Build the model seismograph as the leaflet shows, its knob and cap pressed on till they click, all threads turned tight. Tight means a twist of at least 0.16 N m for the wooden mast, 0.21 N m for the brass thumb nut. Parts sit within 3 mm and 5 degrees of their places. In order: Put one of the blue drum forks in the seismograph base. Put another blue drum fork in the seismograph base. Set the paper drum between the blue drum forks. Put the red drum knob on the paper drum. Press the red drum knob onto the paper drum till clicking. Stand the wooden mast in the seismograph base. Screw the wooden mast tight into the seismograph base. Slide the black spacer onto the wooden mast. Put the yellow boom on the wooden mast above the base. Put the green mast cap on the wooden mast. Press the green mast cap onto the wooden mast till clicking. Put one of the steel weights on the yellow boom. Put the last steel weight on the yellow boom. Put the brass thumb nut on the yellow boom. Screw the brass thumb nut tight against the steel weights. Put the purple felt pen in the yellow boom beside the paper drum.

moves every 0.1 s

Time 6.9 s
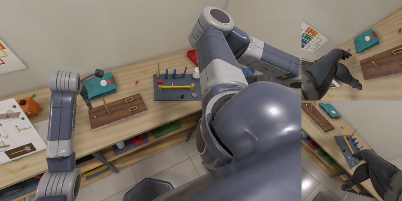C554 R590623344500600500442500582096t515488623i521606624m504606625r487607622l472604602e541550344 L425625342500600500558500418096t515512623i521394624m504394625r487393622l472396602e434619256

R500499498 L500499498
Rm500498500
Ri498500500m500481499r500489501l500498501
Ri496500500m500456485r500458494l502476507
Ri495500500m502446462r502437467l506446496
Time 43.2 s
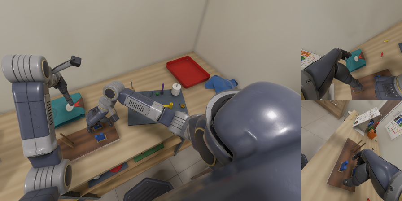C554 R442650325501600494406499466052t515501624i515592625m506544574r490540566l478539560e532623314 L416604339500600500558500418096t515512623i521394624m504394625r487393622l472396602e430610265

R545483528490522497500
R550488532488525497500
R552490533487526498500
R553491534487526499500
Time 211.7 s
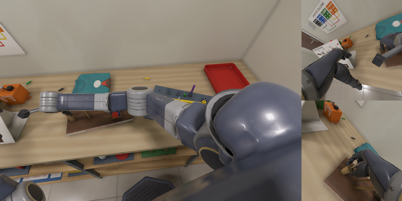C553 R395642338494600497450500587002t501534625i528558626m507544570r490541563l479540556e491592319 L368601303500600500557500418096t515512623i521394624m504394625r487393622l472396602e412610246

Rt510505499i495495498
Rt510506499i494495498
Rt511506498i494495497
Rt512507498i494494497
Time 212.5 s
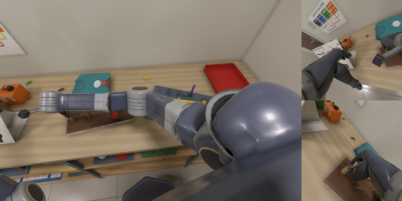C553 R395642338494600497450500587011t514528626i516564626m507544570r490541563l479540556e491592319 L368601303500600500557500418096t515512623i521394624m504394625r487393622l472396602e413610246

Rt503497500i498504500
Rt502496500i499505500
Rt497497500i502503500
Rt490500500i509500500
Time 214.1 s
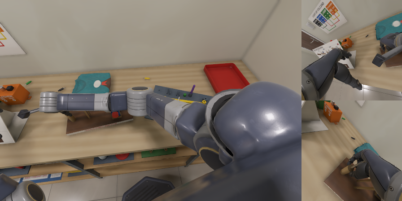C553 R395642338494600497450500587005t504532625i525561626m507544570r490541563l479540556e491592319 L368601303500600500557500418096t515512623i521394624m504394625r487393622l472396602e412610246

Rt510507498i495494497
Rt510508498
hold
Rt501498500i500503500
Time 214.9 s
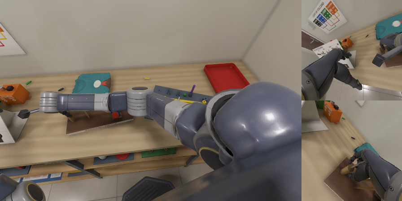C553 R395642338494600497450500587014t504526625i525567626m507544570r490541563l479540556e491592319 L368601303500600500557500418096t515512623i521394624m504394625r487393622l472396602e413610246

Rt493505500i508495500
Rt496506500i505494500
Rt501507500i500493499
Rt506510499i495491498
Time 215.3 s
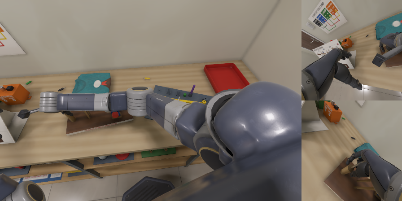C553 R395642338494600497450500587003t500533625i531559625m507544570r490541563l479540556e491592319 L368601303500600500557500418096t515512623i521394624m504394625r487393622l472396602e413610246

Rt508510499i493490498
Rt509506500i495494499
hold
hold
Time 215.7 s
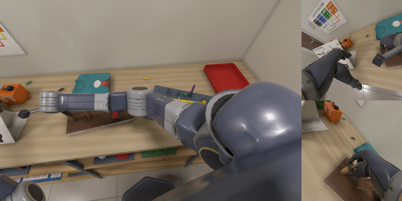C553 R395642338494600497450500587003t502533625i528558626m507544570r490541563l479540556e491592319 L368601303500600500557500418096t515512623i521394624m504394625r487393622l472396602e413610246

Ri497494498
hold
hold
hold
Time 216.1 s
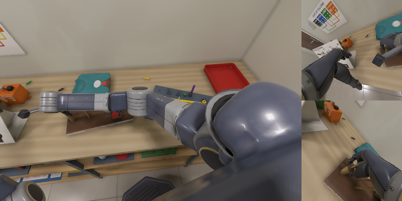C553 R395642338494600497450500587003t502533625i527559626m507544570r490541563l479540556e491592319 L368601303500600500557500418096t515512623i521394624m504394625r487393622l472396602e413610246

Rt508507499
hold
Rt505508499
Rt501503500i500499499
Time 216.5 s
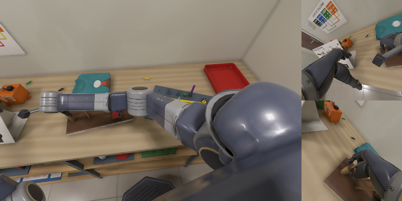C553 R395642338494600497450500587004t502532625i527559626m507544570r490541563l479540556e491592319 L368601303500600500557500418096t515512623i521394624m504394625r487393622l472396602e413610246

Rt497498500i503504500
Rt498497500i503505500
Rt502495500i499506500
Rt508494500i492506500
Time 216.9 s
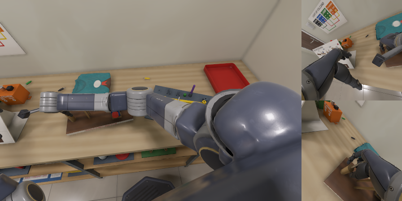C553 R395642338494600497450500587011t502529625i528565626m507544570r490541563l479540556e491592319 L368601303500600500557500418096t515512623i521394624m504394625r487393622l472396602e413610246

Rt512494500i488505500
Rt501500500i499500500
Rt500501500i500501500m500500501
Rt505499499i495502499m500499503r500500502l500500502
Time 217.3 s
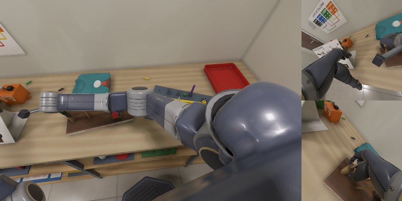C553 R395642338494600497450500587014t508527625i522568626m507544570r490541563l479540556e491592319 L368601303500600500557500418096t515512623i521394624m504394625r487393622l472396602e413610246

Rm500499504
Rm500500503r500500502
Rt502507500i498497500l500499502
Rt501506500
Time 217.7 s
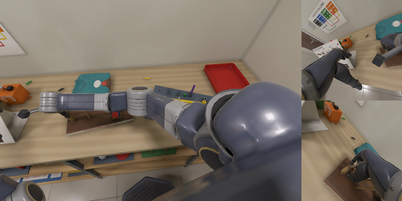C553 R395642338494600497450500587013t515527625i515568625m507543574r490541566l478539559e491592319 L368601303500600500557500418096t515512623i521394624m504394625r487393622l472396602e413610246

Rt500506500i499496500
Rt500500499i500495500
Ri500495500
Rt501506499i501498500
Rt501511498i501495498m500500498r500500498l501501498
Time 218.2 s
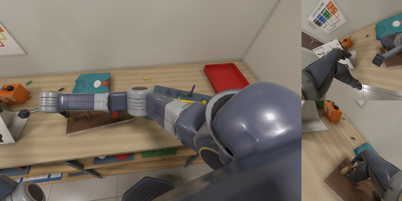C553 R395642338494600497450500587012t515527624i515565626m507543574r490541566l478539560e491592319 L368602304500600500557500418096t515512623i521394624m504394625r487393622l472396602e413610246

Rt501512498i501495498m500500497r500500497
Rt501509498m500500497r500500497l501500497
Rm500500497r500500497l500500497
Rm500500497r500500497
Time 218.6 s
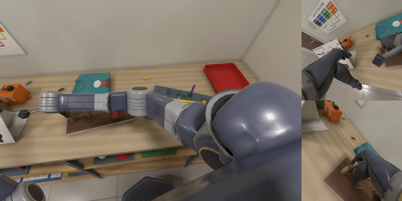C553 R395642338494600497450500587011t515529625i515566625m507544571r490541562l479539556e491592319 L368601304500600500557500418096t515512623i521394624m504394625r487393622l472396602e412610246

Rm500500497r500500497l500500498
Rt501509498i501494499m500500497l500501498
Rt501510497i501493498m500500497r500501498
Rm500500497r500501498l501501498
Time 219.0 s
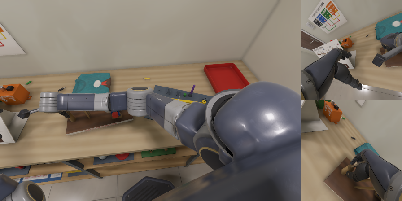C553 R395642338494600497450500587011t515529625i516565625m507544567r490541559l478540554e491592319 L368601304500600500557500418096t515512623i521394624m504394625r487393622l472396602e412610246

Rm500500497r500501498l500501498
Rr500501498
Rm500501498l500501499
hold
Rr499501499l500500499
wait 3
Rt501506499i501494499m500500501r500500501l500500501
Rt500497500i500503500m500500502r500499502
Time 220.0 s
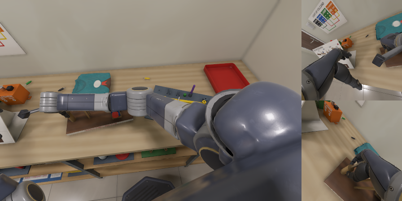C553 R395642338494600497450500587012t515528624i516565625m507545564r490543557l478541551e491592319 L368601303500600500557500418096t515512623i521394624m504394625r487393622l472396602e412610246

Rt499495500i501505500m500500503r500499502l500499502
Rt494497500i506503500m500500503r500499502l501499502
Rt488502500i511499500r500500502
Rt485506500i513494500m500500502r500500502l501500502
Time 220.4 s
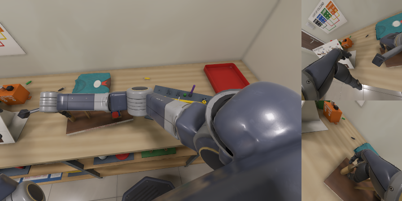C553 R395642338494600497450500587015t506526625i525568625m507545567r490542559l478540554e491592319 L368601303500600500557500418096t515512623i521394624m504394625r487393622l472396602e413610246

Rt489508500i510492500
Rt497509499i504492499m500500502r500500501
Rt505510499i497491498r500500501
Rt509510499i494490498l500500501
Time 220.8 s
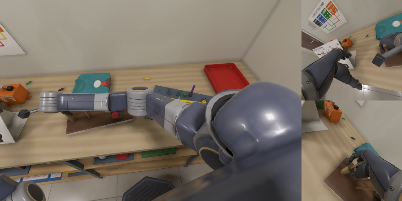C553 R395642338494600497450500587000t501536624i530558624m507545569r490542561l478540555e491592319 L368601303500600500557500418096t515512623i521394624m504394625r487393622l472396602e413610246

Rt509505500i495494498r500500501
Rm500500501
Rt508504500i495496498
Rt509504499i494496498
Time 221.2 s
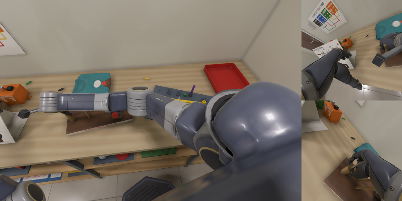C553 R395642338494600497450500587003t503534625i526560625m507545570r490542562l478540556e491592319 L368601303500600500557500418096t515512623i521394624m504394625r487393622l472396602e413610246

Rt511505498i494496498
Rt512506498i494495498
Rt512507497i494494497
Rt511509497i494493497
